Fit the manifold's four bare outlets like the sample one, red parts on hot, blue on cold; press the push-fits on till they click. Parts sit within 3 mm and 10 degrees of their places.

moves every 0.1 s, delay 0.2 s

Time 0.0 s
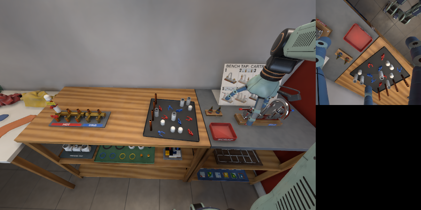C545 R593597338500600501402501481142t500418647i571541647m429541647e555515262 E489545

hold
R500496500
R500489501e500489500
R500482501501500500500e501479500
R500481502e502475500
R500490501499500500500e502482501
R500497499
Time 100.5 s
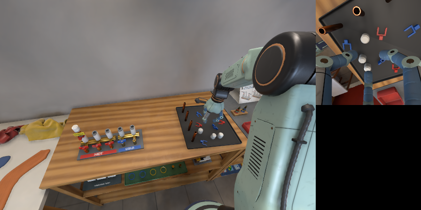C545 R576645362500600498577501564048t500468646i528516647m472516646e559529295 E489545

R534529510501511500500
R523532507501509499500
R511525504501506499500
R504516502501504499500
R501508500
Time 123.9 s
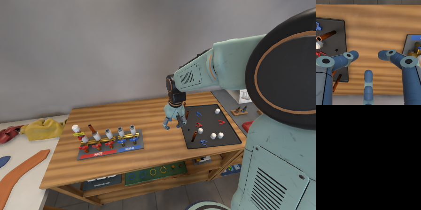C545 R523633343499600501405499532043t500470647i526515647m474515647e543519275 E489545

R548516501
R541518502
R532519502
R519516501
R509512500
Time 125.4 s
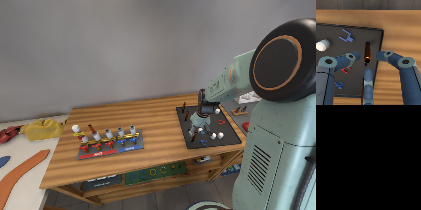C545 R552655344500600500405500532033t500476647i521512647m478512647e550526290 E489545

R500508500t500505500i495497500m505497500
R500502500t500505500i495497500m505497500
Rt500505500i495497500m505497500
Rt500505500i495497500m505497500
Rt500505500i495497500m505497500
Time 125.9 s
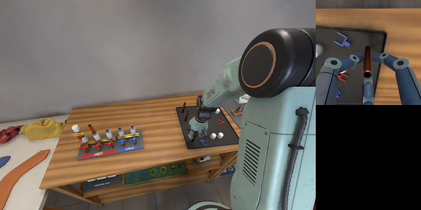C545 R552660344500600500406500533017t500483647i514508647m485509647e551527293 E489545

Rt500501500i499499500m505497500
Rt500508496i489494493m510494494
Rt500516491i479488485m519489486
Rt500519489i475486482m522487483
Rt500515492i480489487m518490488
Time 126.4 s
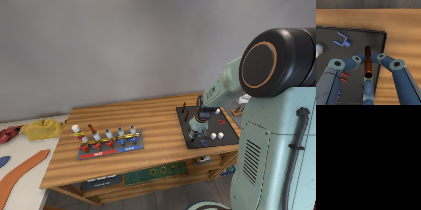C545 R552660344500600500406500533010t500486647i511506647m489506647e551527293 E489545

R500499500
R500493500i481489487m517491489
R499485501
R496476500
R489470500t500516491i480488486m519490488
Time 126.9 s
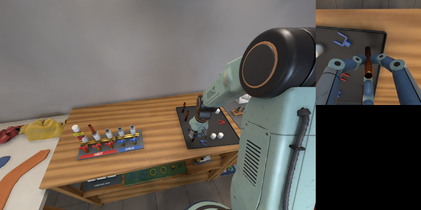C545 R552658344500600500406500533009t500487646i511506647m489506646e550526291 E489545

R475470500t500518490i477486484m521488486
R462475500t500519488i475485481m523487483
R454478500t500520488i474484480m524486482
R452481500500500500500
R450485500
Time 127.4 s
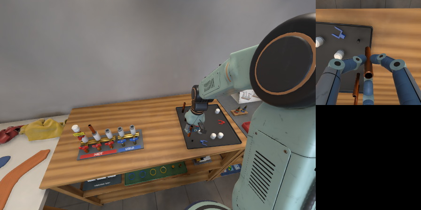C545 R542645344500600500406500533008t500487646i511506647m490506646e547521282 E489545

R450487501
R449487501
R448488500
R448490499
R448491500
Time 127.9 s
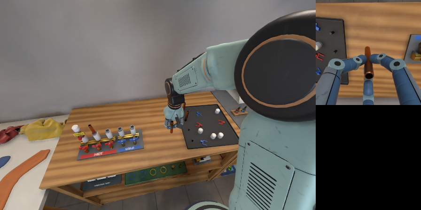C545 R512635344501600500406500533008t500488646i511505647m489506646e537521279 E489545

R448491501500499500500i473486480m525487482
R448492500
R449493500
R448493500
R448493500
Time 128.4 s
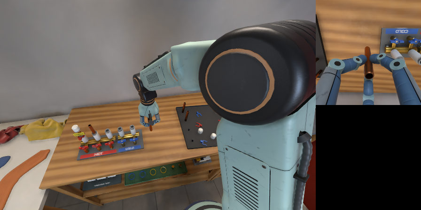C545 R483630343501600500405501532008t500488646i511505647m490506646e526525283 E489545

R448494500
R448495500
R447496500
R447498500
R449499500
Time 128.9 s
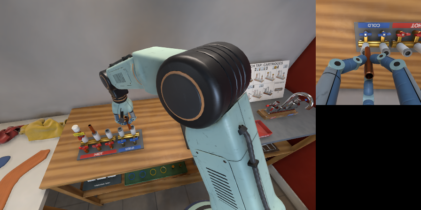C545 R455627343501600500405501532008t500488646i511505647m490506646e511534287 E489545

R456501500
R462504500
R476506500
R487506500
R495503501i472486479
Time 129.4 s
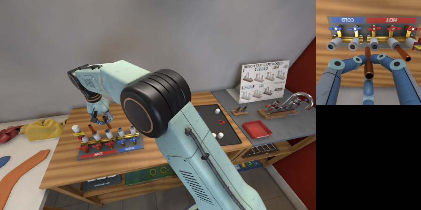C545 R431627343501600500405501532008t500488646i511505647m490506646e497547291 E489545

hold
R500500500
hold
R500501500t501523486i469483474m529484477
R502502499500500502500t501531477i461477460m537479463
R503504499500500504500t501532476i460476458m538478461
